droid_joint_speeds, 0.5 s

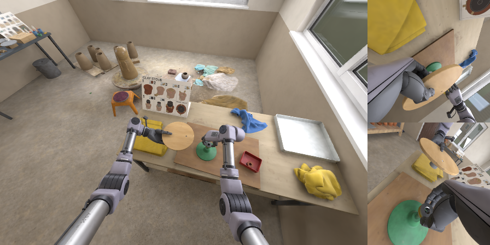R joints 32 -8 69 28 -88 -69, 579 -106 891, 0 0 -100, 27 96 0, 32, tips 15 22 124, 22 69 125, 5 69 126, -12 61 122, -31 62 110. L joints 33 11 59 74 -94 85, 580 141 963, -1 -98 20, -9 20 98, 16, tips 15 -38 123, 22 -69 125, 5 -68 124, -12 -65 121, -36 -84 110. Torso joints 542. Base. Camera 230 10 1643, 55 8 -83, 14 -99 0

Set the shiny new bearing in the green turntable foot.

[0.00, 0.01, -0.09, 0.01, 0.07, -0.04, 0.82, 0.000, 0.000, 0.000, 0.000, 0.000, 0.000, 0.000, 0.000, 0.000, 0.000, 0.000, 0.000, 0.000, 0.000, 0.000, 0.00, 0.00, 0.00, 0.00, 0.00, 0.00, 1.00, 0.000, 0.000, 0.000, 0.000, 0.000, 0.000, 0.000, 0.000, 0.000, 0.000, 0.000, 0.000, 0.000, 0.000, 0.000, 0.000, 0.000, 0.000, 0.000]
